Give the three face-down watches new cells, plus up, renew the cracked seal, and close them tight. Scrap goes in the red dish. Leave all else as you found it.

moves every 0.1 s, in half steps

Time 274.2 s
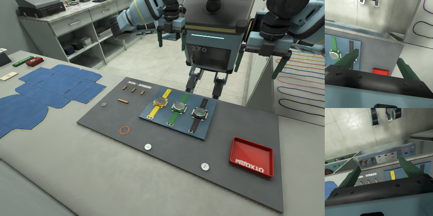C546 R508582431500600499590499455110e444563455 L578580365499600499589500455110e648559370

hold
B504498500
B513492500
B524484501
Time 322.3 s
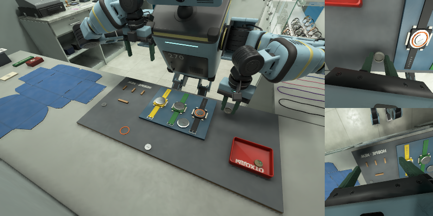C546 R472582410500600499590499456110e408563434 L560614353499600499425500566031e638565362

L500500500499596498500
L500498500500600500500
L500500500500598500500
L500500500500598500500
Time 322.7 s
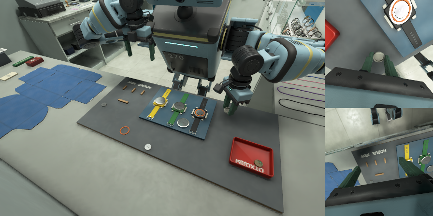C546 R472582410500600499590499456110e408563434 L560614353500600499490501600031e638566362

L500500500500598500500e500502500
L499500498500592500500
L500500500500556500500
L500500500502520499500
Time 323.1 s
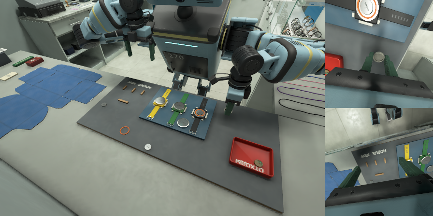C546 R472582410500600499590499456110e408563434 L560614353500600499543501590031e638566362

hold
hold
hold
L500512500
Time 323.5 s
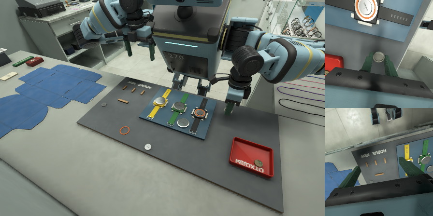C546 R472582410500600499590499456110e408563434 L560614353500600500543500590031e637566361

L500524500
L500524500
L500520500
L500514500
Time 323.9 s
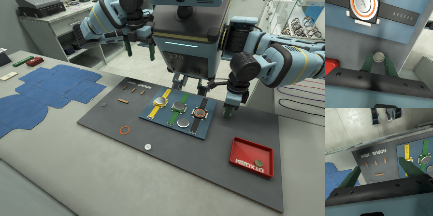C546 R472582410500600500590499456110e408563434 L560619353500600500543500590031e638568361

L500508500
L500506500
L500506500498500501510
hold
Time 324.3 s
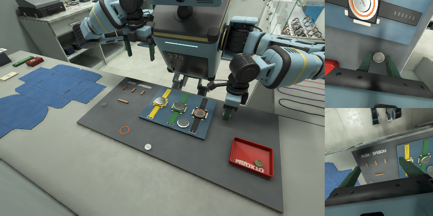C546 R472582410500600499590499456110e408563434 L560621353499600499543501590041e638569362

hold
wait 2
L500498500
L500494500501500502500
L500492500506500513500
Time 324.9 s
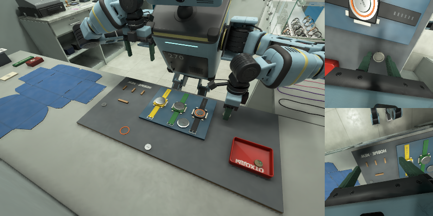C546 R472582410500600500590499456110e408563434 L560620353498600500543501590041e638569362

L500496500512500523500
L500498500515500529500
L498498501513500531500
L498496501513500531500
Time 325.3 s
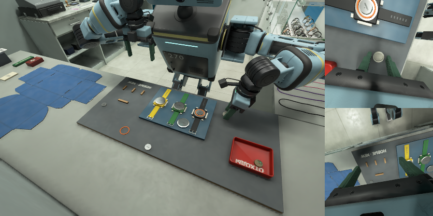C546 R472582410500600499590499456110e408563434 L560619353476597511543501590041e646571369

L498494501515500529500
L498494501515500529500
L498494501513500529500
L498494501513500529500
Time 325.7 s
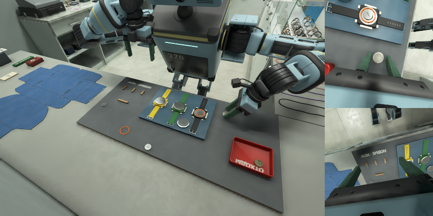C546 R472582410500600499590499456110e408563434 L560618353456587521543500590041e653573376

L498492501513500531500
L498494501515500530500
L498496501515500529500
L498496501513500529500
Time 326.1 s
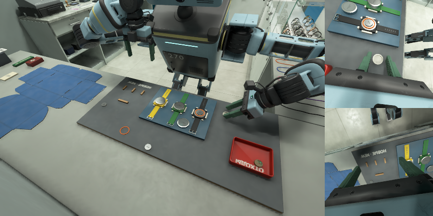C546 R472582410500600499590499456110e408563434 L559617354438572530543500590041e657575381

L499496503513500529500
L500496500515500529500
L500498500514500527500
L500500500507498517500
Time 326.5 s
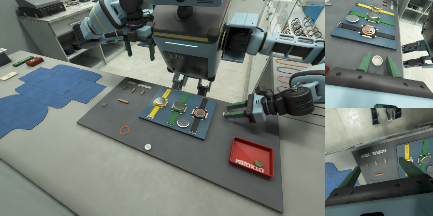C546 R472582410500600500590499456110e408563434 L559616354425555536543500590041e658575384

L500500500
L500498500501500502500
L500500500
hold
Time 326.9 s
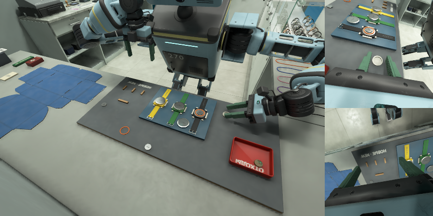C546 R472582410500600499590499456110e408563434 L559616354424554536543500590041e659575385

hold
L500506500
L499512498
L501510497
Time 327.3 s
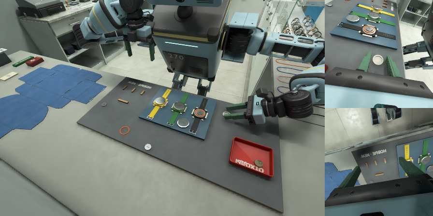C546 R472582410500600499590499456110e408563434 L559618353424554536543500590041e659576385

L500506500
L501506502
L500506500
hold
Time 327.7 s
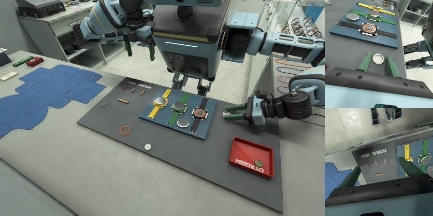C546 R472582410500600499590499456110e408563434 L559619353424554536543500590041e659576385

hold
L500500500500500500497
hold
L500500500500500500497
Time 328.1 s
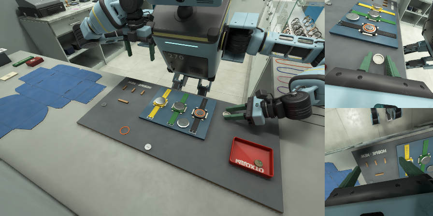C546 R472582410500600499590499456110e408563434 L559619353424554536543500590036e658576384

hold
L500500500499500498497
hold
L500500500500500500497
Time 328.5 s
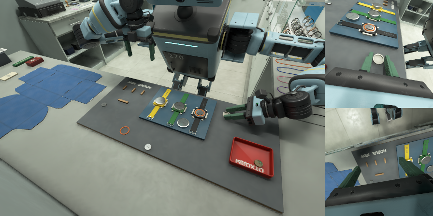C546 R472582410500600499590499456110e408563434 L559619353424554536543500590031e658576384

hold
L500500500500500500497
L500494500
L500484500
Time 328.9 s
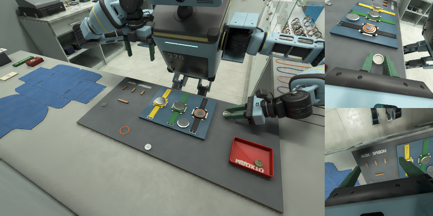C546 R472582410500600500590499456110e408563434 L559618353424554536543500590031e659576385

L500470500
L500460500
L500456500
L500458500506496498500
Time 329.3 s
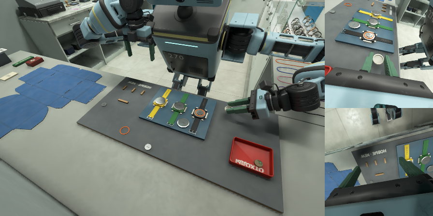C546 R472582410500600500590499456110e408563434 L559609353424554536542500591031e659575385

L500474500533476486500
L500492500564456472500
L500500500577448467500
L500500500578446464500
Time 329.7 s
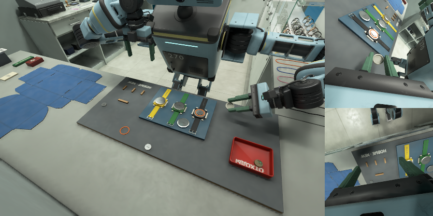C546 R472582410500600500590499456110e408563434 L559607353424554536507451587031e659574385

L500500500578444464500
L500500500578444464500
L500500500578446464500
L500500500578446464500
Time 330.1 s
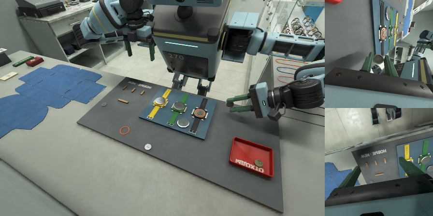C546 R472582410500600499590499456110e408563434 L559607354424554537460417538031e659574385

L500500500578444464500
L500500500578444464500
L500500500578446464500
L500500500578446464500
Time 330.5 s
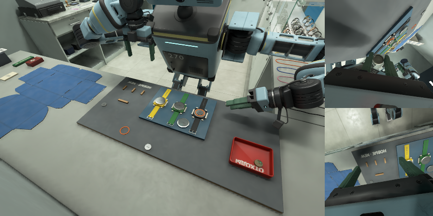C546 R472582410500600499590499456110e408563434 L559607354424554536436431467031e659574386

L500500500580444463500
L500500500580444463500
L500500500578446464500
L500500500573450466500
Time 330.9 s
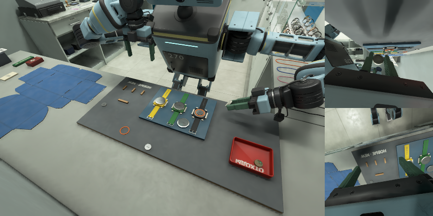C546 R472582410500600499590499456110e408563434 L559607354424554536449485415031e659574386

L500500500545468478500
hold
hold
L500500500500500500500
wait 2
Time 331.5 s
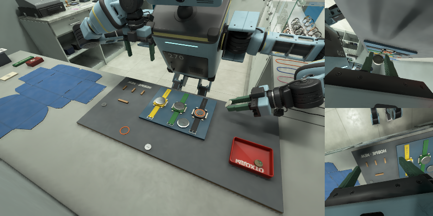C546 R472582410500600500590499456110e408563434 L559607354424554536457500410031e659574386

L500516500499500498500
L500534500498500494500
L498546501497500493500
L500546500498500494500
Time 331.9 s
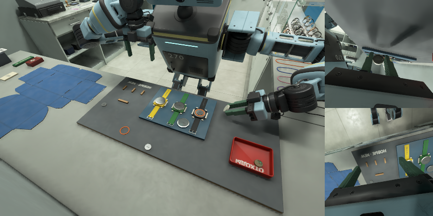C546 R472582410500600499590499456110e408563434 L559614354426557535457500410031e659575385

L500534500
L500518500
L500510500
L500506500
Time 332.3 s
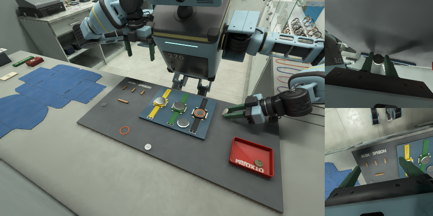C546 R472582410500600499590499456110e408563434 L559618354426558535457500410031e658575384

hold
L500500500500500500510
L500500500
hold
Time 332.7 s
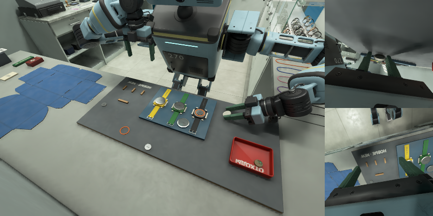C546 R472582410500600499590499456110e408563434 L559619354426558535457500410041e658575384

hold
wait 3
L500494500
L500490500498500496500
L500490500494500485500
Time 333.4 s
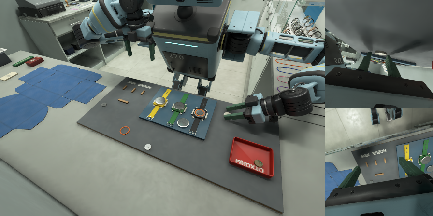C546 R472582410500600500590499456110e408563434 L559618354427559535457500410041e658575384

L500494500489500474500
L500494500487500469500
L502492499484500468500
L504492498484500468500
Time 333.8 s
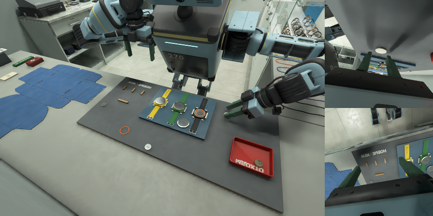C546 R472582410500600500590499456110e408563434 L559616354441576528457500410041e656575381

L502490499487500469500
L502490499487500469500
L504492498484500468500
L504494498486500467500
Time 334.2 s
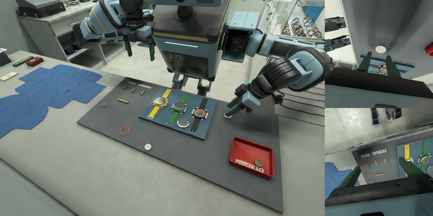C546 R472582410500600500590499456110e408563434 L560614353462591517458499409041e652576375

L504496498486500467500
L504502498486500467500e465492460
L504504498487502469500
L504502498485502470500
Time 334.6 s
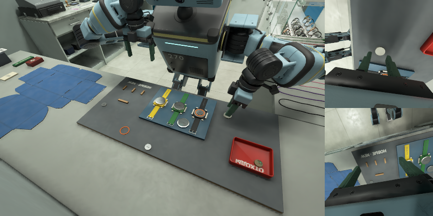C546 R472582410500600500590499456110e408563433 L561614353485599506457499410041e644575366

L502504499487500471500
L502502499492500482500
L500500500497500493500
hold
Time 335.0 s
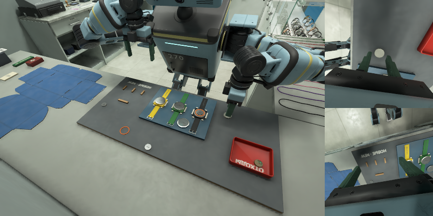C546 R472582410500600500590499456110e408563433 L561614353499600499457499410041e638574361

hold
hold
L499512498
L500524496
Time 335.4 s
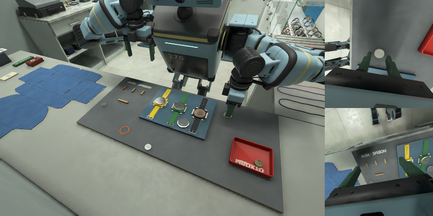C546 R472582410500600499590499456110e408563433 L561616352499600500457499410041e637574361

L501526497
L500522500
L498514501
L500508500
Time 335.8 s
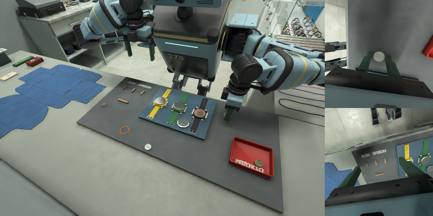C546 R472582410500600500590499456110e408563433 L561620352499600500457499410041e638576361

L500506500
L500506500
hold
hold
L500502500500500500488
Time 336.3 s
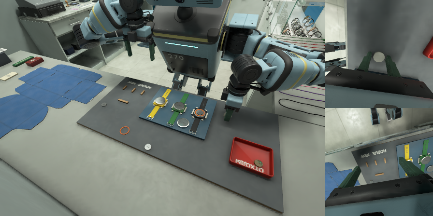C546 R472582410500600499590499456110e408563433 L561621352499600499457499410041e638576361

hold
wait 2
L500500500
L500494500
L497482499500502500500
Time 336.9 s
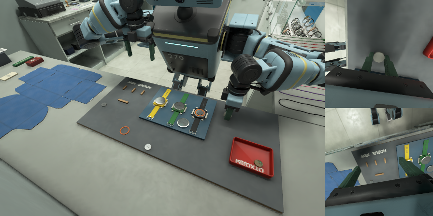C546 R472582410500600500590499456110e408563433 L561620352499600500457499410031e638576361

L493466499500504500500
L478454501500506500500
L457448501500506500500
L437454501500506500500
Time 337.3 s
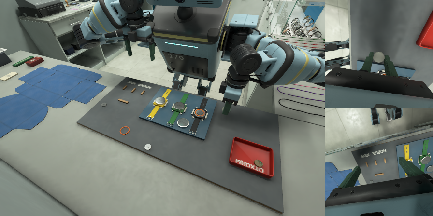C546 R472582410500600500590499456110e408563433 L556611352499600499454499411031e632574357

L422472501500506500500
L418488501500508500500e422482462
L422498501500508500500e431472471
L437500501500506500500e441478480
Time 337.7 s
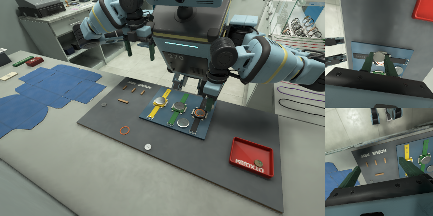C546 R472582410500600499590499456110e408563434 L539607353499600500449499414031e615569349

L456500499501506502500e458490488
L475500498
L491500500498502501500
L498500501
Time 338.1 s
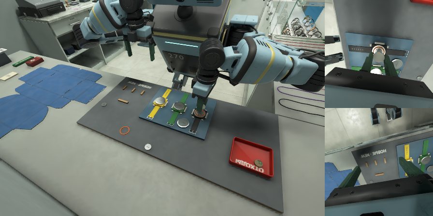C546 R472582410500600500590499456110e408563434 L532607353499600500446499416031e609568347

hold
hold
L502514499
L501526502
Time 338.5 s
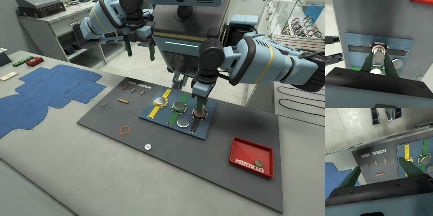C546 R472582410500600499590499456110e408563434 L532608353499600499446499416031e609568347

L501528502
L500524500
L500516500
L500510500
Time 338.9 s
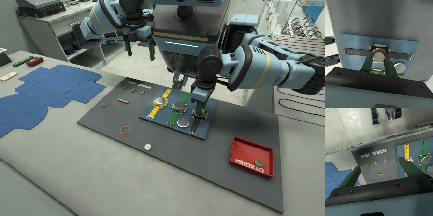C546 R472582410500600499590499456110e408563434 L532613353499600499446499416031e610571347

L500508500
L500506500500500500504
hold
hold
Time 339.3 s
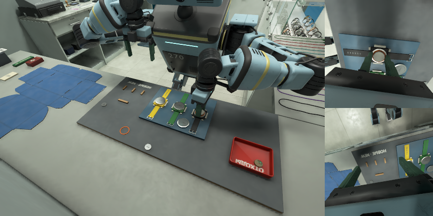C546 R472582410500600499590499456110e408563434 L532615353499600499446499416035e610572347

hold
hold
L498500496
hold
L500500500
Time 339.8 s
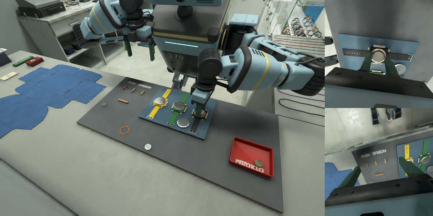C546 R472582410500600500590499456110e408563434 L532615353499600499446499416035e610572347

L502500506
L503500507
hold
L500494500
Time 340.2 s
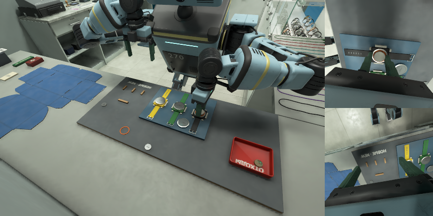C546 R472582410500600499590499456110e408563434 L533614354499600499446499416035e610572347

L499488498
L499482498
L498480496
L499486498
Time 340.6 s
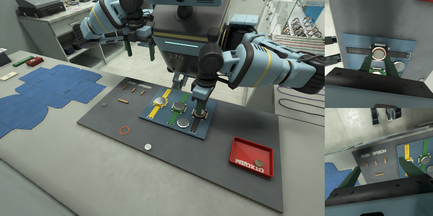C546 R472582410500600499590499456110e408563434 L532611353499600499446499416035e609570347

hold
hold
hold
L491498493500498500500
L477494486500494500520
